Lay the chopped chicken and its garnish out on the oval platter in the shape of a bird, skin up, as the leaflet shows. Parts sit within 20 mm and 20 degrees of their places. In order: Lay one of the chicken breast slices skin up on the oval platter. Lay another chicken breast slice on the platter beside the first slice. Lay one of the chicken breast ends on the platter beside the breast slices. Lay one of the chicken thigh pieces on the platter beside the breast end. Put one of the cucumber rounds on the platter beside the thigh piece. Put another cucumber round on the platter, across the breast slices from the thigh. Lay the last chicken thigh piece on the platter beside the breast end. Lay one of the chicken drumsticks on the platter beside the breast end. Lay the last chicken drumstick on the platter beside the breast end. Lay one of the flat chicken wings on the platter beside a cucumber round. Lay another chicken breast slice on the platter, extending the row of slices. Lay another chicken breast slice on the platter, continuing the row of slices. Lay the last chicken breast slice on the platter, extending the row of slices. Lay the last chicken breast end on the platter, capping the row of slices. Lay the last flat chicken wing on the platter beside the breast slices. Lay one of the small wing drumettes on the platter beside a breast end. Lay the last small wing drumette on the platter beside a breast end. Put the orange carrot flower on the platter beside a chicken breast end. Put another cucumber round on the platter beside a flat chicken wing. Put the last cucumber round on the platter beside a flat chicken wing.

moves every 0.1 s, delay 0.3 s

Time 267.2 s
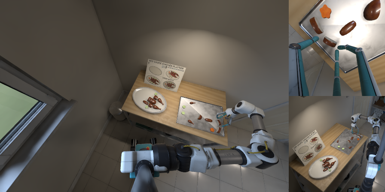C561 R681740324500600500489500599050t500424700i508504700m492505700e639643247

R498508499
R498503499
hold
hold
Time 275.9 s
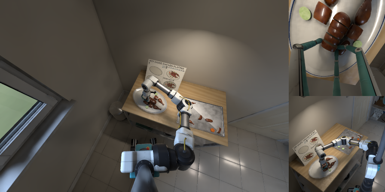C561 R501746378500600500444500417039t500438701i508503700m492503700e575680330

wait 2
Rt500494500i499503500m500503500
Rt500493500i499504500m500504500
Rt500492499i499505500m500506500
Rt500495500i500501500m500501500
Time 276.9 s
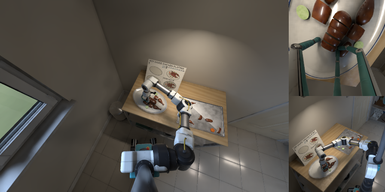C561 R501748378500600500444500417048t500429701i507507700m493508700e575681330

Rt500498499
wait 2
R499487498
R500474496
R509462491
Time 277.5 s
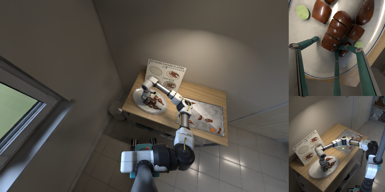C561 R501748378500600500444500417049t500424700i508505700m492504700e576681330

R521459484
R538468477
R550479471
R558489468
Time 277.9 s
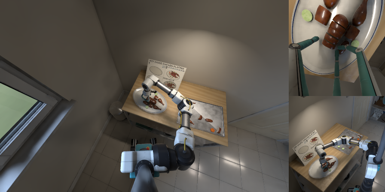C561 R502740376500600500444500417049t500424700i508505700m492504700e577679330

R561495466
R562498467
R562499466499499500500
R562499467
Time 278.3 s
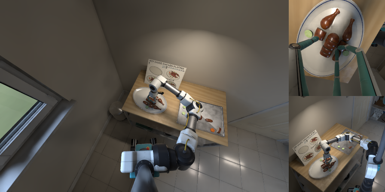C561 R519733367500600501444501417049t500424700i508505700m492504700e592676324

R561499467
R561498467
R561499467
R562498467
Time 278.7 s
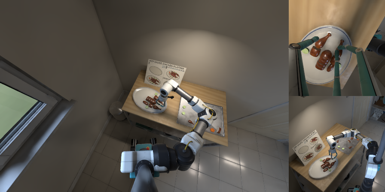C561 R537733358500600501445500417049t500424700i508505700m492504700e611674310

R561498467
R561498466500499499500
R561498467
R562499467
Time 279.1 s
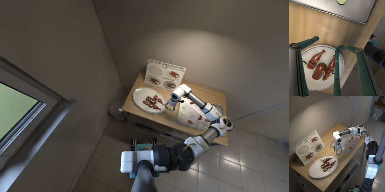C561 R561733346500600500445500417049t500424700i508505700m492504700e626669291

R562499467
R562498467
R561498467499499500500
R561498467e503461440
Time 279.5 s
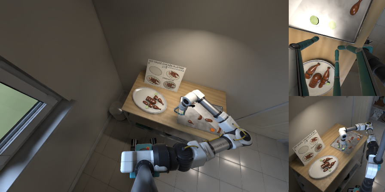C561 R581733336500600501445500416049t500424700i508505700m492504700e636658269

R562498467
R562498467
R562498467
R561499467
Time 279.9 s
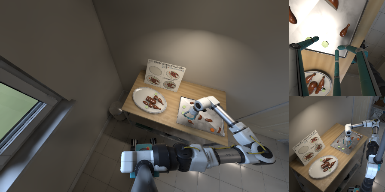C561 R602733325500600500446500416049t500424700i508505700m492504700e640645249

R562499467
R562499467e491484466
R562498467501499499500
R561498467
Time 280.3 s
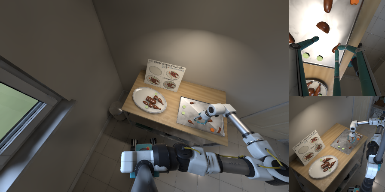C561 R623733315500600500446499416049t500424700i508505700m492504700e637633233

R561498466
R562499467
R561501467e497502489
R556505470e500508494
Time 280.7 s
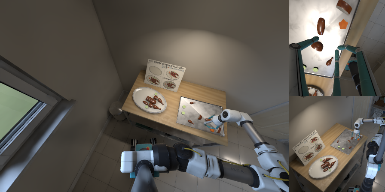C561 R644733304500600500447500415049t500424700i508505700m492504700e634628222

R548509474500499500500
R533512482
R518513490
R507510496
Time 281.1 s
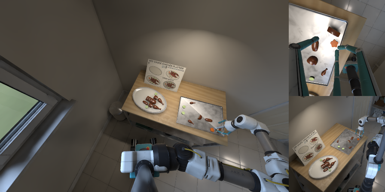C561 R665734294500600500447500415049t500424700i508505700m492504700e632627217

hold
hold
hold
hold
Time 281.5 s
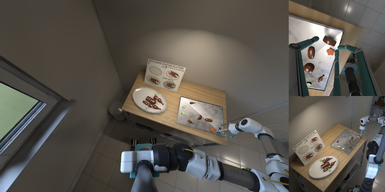C561 R671738290499600500448500415049t500424700i508505700m492504700e632629217

hold
hold
R498498500
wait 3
R498506501
R498514501
R498521501
R499523501
